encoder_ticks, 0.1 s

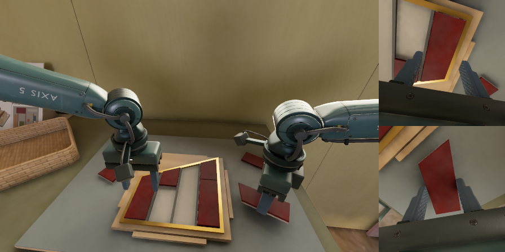R joints 122 49 -117 127 -75 76 12, 354 -180 54, 1 0 -100, 86 -51 0, 48. L joints 131 28 -128 116 -62 64 64, 388 117 65, 1 0 -100, 7 100 1, 63. Torso joints 267. Base. Camera 119 -1 398, 85 -1 -52, -1 -100 0
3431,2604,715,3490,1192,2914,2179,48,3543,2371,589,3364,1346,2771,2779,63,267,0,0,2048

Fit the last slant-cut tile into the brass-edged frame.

3443,2533,738,3435,1246,2919,2298,40,3534,2422,603,3332,1338,2824,2873,63,267,0,0,2048
